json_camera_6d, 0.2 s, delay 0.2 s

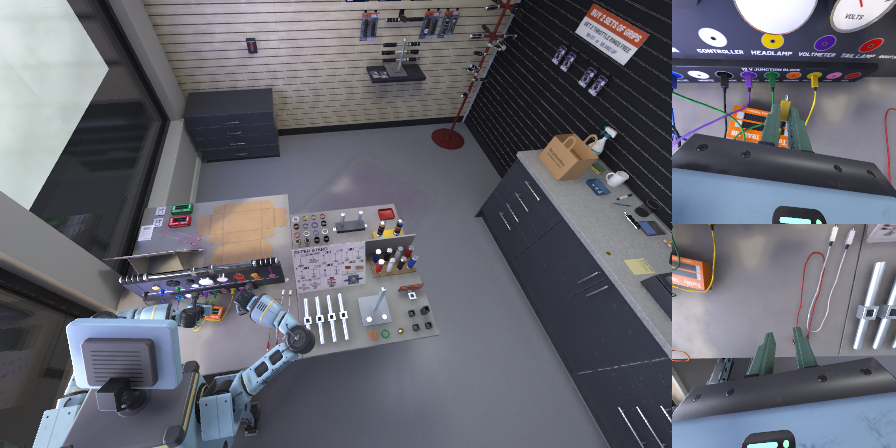R -404 429 1383, -7 51 86, 94 -26 23, 26. L -676 422 1504, 1 -5 100, 100 9 -1, 12. Base. Camera 1642, 3 -57 -82
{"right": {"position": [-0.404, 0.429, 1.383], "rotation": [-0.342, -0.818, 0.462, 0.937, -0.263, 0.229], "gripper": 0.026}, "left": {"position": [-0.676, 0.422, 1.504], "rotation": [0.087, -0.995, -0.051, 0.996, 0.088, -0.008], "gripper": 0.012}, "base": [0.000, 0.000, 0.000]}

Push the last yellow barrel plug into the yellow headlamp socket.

{"right": {"position": [-0.405, 0.429, 1.383], "rotation": [-0.342, -0.818, 0.461, 0.937, -0.263, 0.230], "gripper": 0.026}, "left": {"position": [-0.694, 0.380, 1.542], "rotation": [-0.094, -0.994, -0.063, 0.986, -0.102, 0.130], "gripper": 0.000}, "base": [0.000, 0.000, 0.000]}
